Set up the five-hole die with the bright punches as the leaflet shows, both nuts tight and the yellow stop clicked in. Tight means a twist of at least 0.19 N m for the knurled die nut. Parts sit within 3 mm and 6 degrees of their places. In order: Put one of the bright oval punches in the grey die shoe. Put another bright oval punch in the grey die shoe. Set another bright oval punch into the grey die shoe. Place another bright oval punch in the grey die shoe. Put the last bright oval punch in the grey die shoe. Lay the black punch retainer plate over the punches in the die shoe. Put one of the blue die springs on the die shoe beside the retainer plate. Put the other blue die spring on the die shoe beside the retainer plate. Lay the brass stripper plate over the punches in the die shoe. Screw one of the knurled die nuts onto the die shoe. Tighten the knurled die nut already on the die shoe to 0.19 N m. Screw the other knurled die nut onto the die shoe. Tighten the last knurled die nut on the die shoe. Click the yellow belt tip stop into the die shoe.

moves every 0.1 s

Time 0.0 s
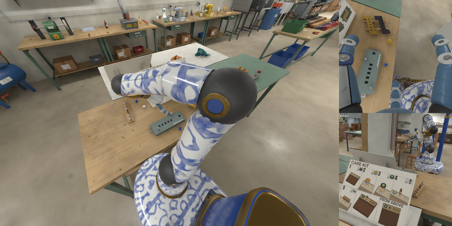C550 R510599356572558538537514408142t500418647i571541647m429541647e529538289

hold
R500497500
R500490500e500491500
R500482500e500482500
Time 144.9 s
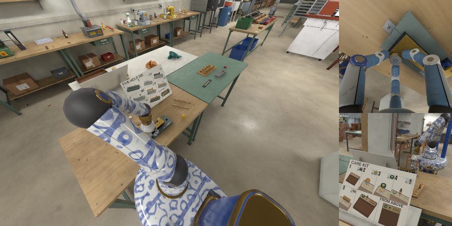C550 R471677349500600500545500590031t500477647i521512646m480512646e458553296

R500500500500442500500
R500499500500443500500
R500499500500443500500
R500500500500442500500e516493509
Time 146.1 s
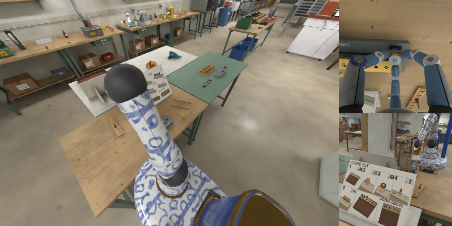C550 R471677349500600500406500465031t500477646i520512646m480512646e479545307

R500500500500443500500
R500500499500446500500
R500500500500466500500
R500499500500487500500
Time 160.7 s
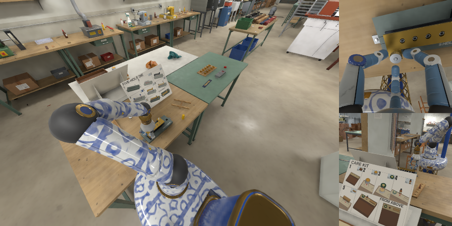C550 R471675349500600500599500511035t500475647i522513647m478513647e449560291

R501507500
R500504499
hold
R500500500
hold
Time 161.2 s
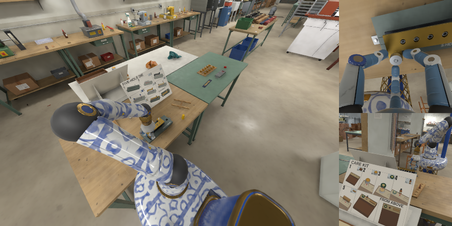C550 R471677349499600500599501511035t500475647i522513647m478513647e448561292

Rt500503500i497498500m503498500
Rt500505500i495497500m504497500
Rt500505500m504497500
Rt500505500i495497500m505497500
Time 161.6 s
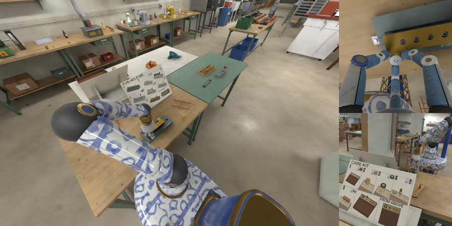C550 R471677349499600500599501511027t500478647i518511647m481510647e449561292

Rt500500499i495497500m505498500
Ri495497500m505498500
Rt500505498i495497497m505498498
Rt500509497i490495494m509495495
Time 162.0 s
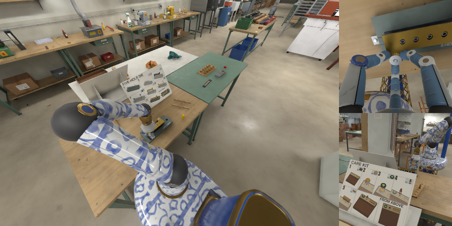C550 R471677349499600500599501511021t500481646i516509647m484508647e449561292

Rt500509498i490494494m510495495
Rt500507497i488493493m511495494
Rt500508497i487492493m512494494
Rt500509496i486492492m513494493
Ri484491491m514493492
Rt500510496i483490491m515493492
Rt500511495i482490490m516493491
R500499500499502500500t500512495i481489489m517492491
R500500500499511500500t500512494i480489488m518492490
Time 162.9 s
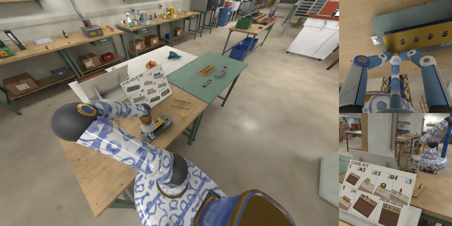C550 R471677349500600500600500508019t500483646i516509647m485508646e448561292

R500500500500520500500t500513494i479488487m519491489
R500499500500516500500t500514493i478489486m519490488
R500499501500507500500t500515493i476489486m519488488
Rt500513494i478492488m516488490
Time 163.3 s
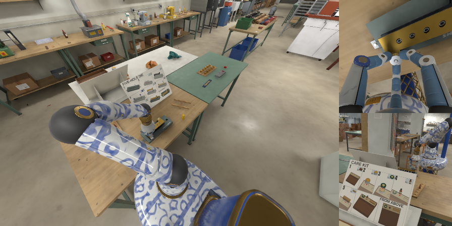C550 R471677349500600500600500490018t500483646i516507647m486510646e447563291

Rt500514493i477492487m517487489
R500499500500501500500t500513493i479493488m517487489
R500500500500507500500
R500500500500512500500
R500499500500509500500t500514493i477494488m517485488
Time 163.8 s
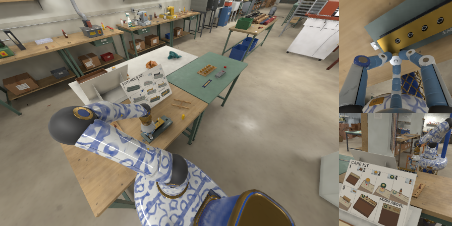C550 R471677349500600500598500482018t500484645i516506646m487511646e446563291

Rt500515492i474493486m519483486
Rt500517490i472493483m521480483
Rt500518490i471493482m522479482
R500499500500502500500i470493482
R500499500500508500500i470494482m521479483e496504499
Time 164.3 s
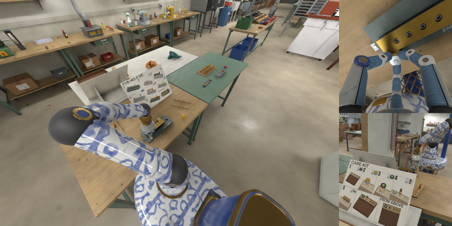C550 R471677349500600500598500478017t500484645i516506646m487511646e446564291

R501499500500512501500
R500499499500510501500
Ri470496482m520478483
hold
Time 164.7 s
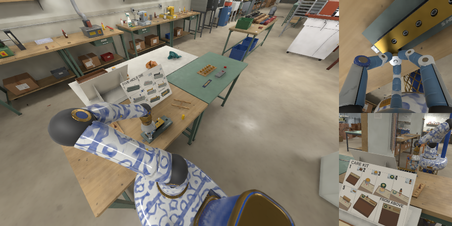C550 R471677349499600499594500467017t500484645i515505646m487512646e444565291

Ri469498482m520477483
R500499499500501500500
R500499499500507500500t501518490i468499482m519476483
R500499499500513500500
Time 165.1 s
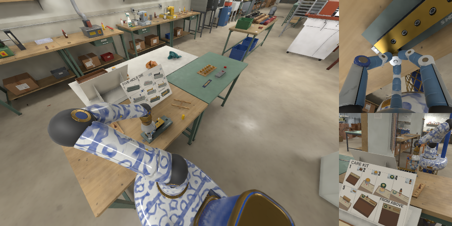C550 R471677349499600500592500462017t500484645i515505646m487512646e444565291

R500499499500510500500
Rt501518490i468501482m518474482
R500499499500502500500
hold
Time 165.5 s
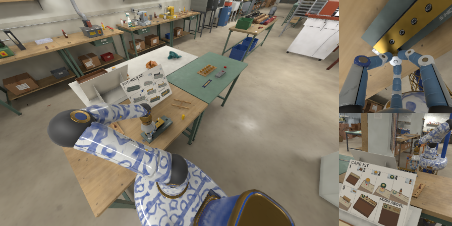C550 R471677349499600499590500456017t500485645i515505646m487512646e444566291

Rt501517490i468502482m518472482
hold
R500499498500505500500
R500499498500508500500t501518491i468502483m517471482
Rt501518491
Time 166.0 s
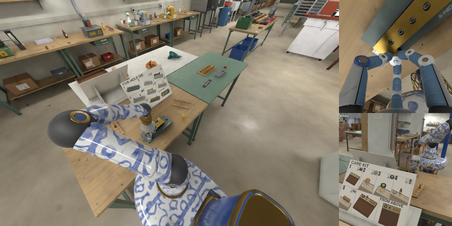C550 R471677349499600499588500452017t500485645i515505646m487512646e443566290

R500499499500503500500t501518490m516470481
hold
hold
Rt501510495i486495493m512487492
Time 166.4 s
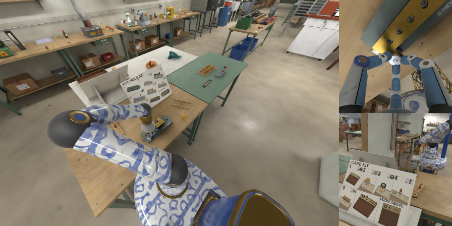C550 R471677349499600499587500450017t500483646i498517641m486509646e443566291

Rt500501500i516489505m500503501
Rt500498500i525495511m499512503
Rt500497501i524499511m497512504
Rt500498500i521502510m498505501
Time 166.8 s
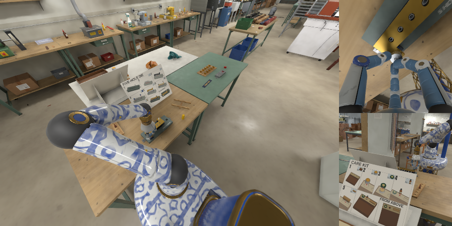C550 R471676349499600499586500449012t500482646i497505637m484508646e443566290

Rt500498500i522503509m498505500
Rt500494500i528511510m497506500
Rt500493500i532513511m496504500
Rt500496500i535513511m497501500
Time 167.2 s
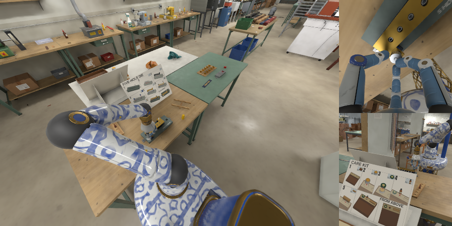C550 R471676349499600499586500449021t500477646i503509638m481514647e443566290

R501503502t500499501i537512511m498499500
Ri538512511
Ri539512510
Ri541512510m499500500
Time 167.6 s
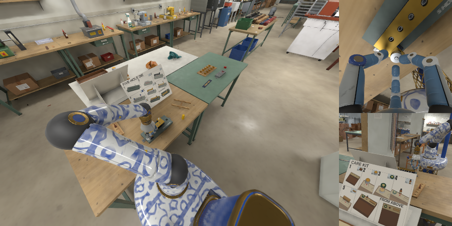C550 R471676349499600499586500449027t500475647i511510640m479513647e444566290

Ri542512510
R501506503500500500500i543512510
R501506503i543513509
hold
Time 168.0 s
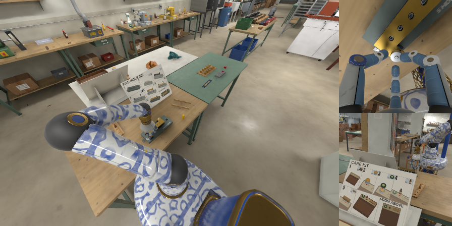C550 R471675349500600500586500449029t500475647i515510642m478513647e443566289

R502501504t500498500i544513508m499500500
R502491504i545514507e502498496
R495480500501496501500i503502500e506491485
R484473495504488502500i475494498e512484473
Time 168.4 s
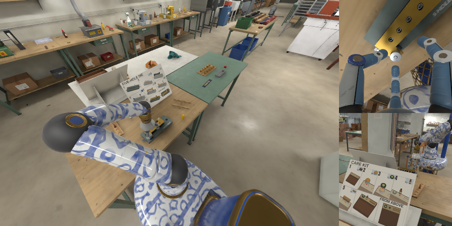C550 R470671349499600500587501451058t500474647i554522650m478513647e445564285

R475477498507479503500i470492497e515481472
R468484506509472504500i480494497e517483480
R466490512511467504500i490497498e517484490
R469494516512466503500e516485499
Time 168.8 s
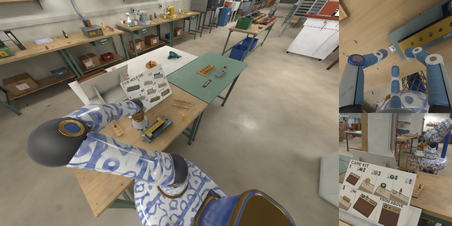C550 R458664351492599511599509486038t500474647i525514647m477513647e451557277

R472496517513466502500e515487505
R474498519513466501500e513489510
R476499519512465499500e510492513
R477500520512465497500e507495515
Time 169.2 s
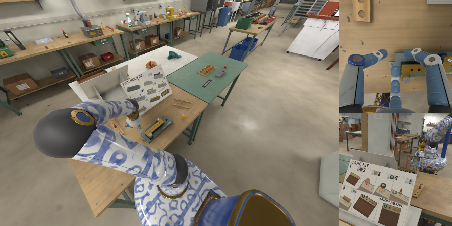C550 R446663359483596522593508536037t500474647i523513647m477513647e456553281

R478501520511465496500e503498516
R478501520510466494500
R479502521509466493500
R479502522509465492500
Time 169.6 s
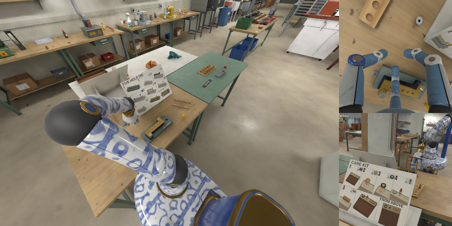C550 R437663367479594526564493577037t500474647i523513647m477513647e455554287

R480503522509465492500
R481504522509466491500e492510518
R481505523508466491500e490513518
R481506525507466490500
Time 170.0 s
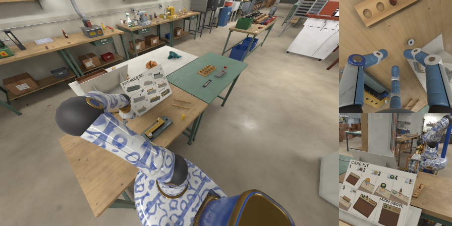C550 R429665377478594527518477596037t500474647i523513647m477513647e452558295

R481507526505466489500
R482508527503466488500
R483510530500466487500
R484513532496467487500
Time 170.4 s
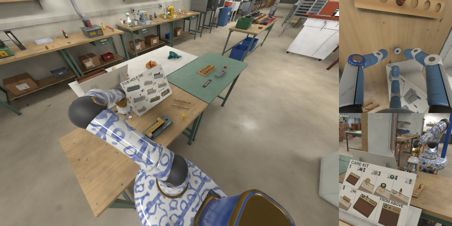C550 R421669388483596521466475590037t500474647i523513647m477513647e447568306

R489516532492470487500
R496519530489474487500e495549547
R501520523490480489500
R502520514493488494500
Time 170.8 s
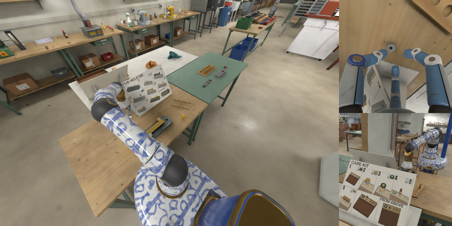C550 R420677399498600503431497573037t500474647i523513647m477513647e444587324

R502514506497495498500
hold
hold
hold
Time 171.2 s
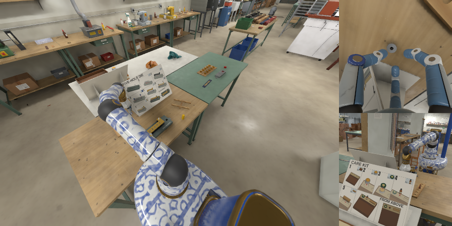C550 R420680401500600500428500570037t500474647i523513647m477513647e445591328

hold
R502506497
R504513494
R504517494
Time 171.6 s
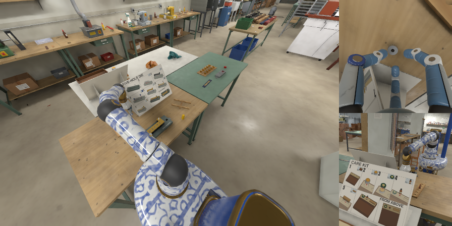C550 R421683400500600500428500570037t500474647i523513647m477513647e445591327

R504517495
R503516497
R501513499
R500507500
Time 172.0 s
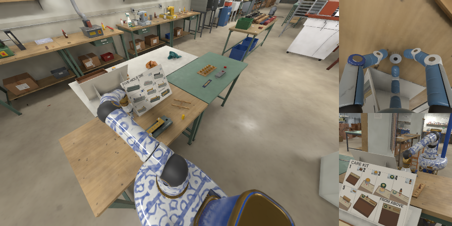C550 R422689398500600500428500570037t500474647i523513647m477513647e444593328

hold
R500500500
hold
Rt500503500i497498500m503499500
Rt500506500i495497500m505498500
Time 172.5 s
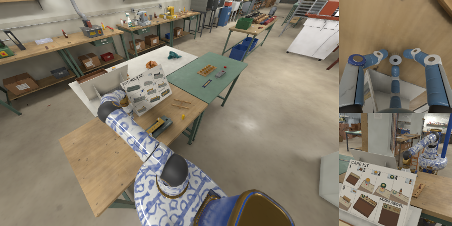C550 R422690398500600500428500570034t500475647i522513647m479512647e444594328

hold
Rt500506500i495497500m505497500
Rt500506500i495497500m504497500
Rt500506500i495497500m504497500
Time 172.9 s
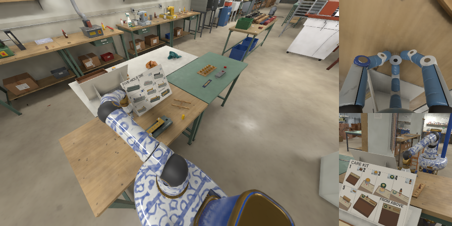C550 R422690398500600500428500570022t500482647i517510647m484510647e444594328

Rt500501500i499499500m505497500
Rt500506497i492495496m508495496
Rt500512493i484491491m515491491
Rt500513494i484491491
Rm513492492
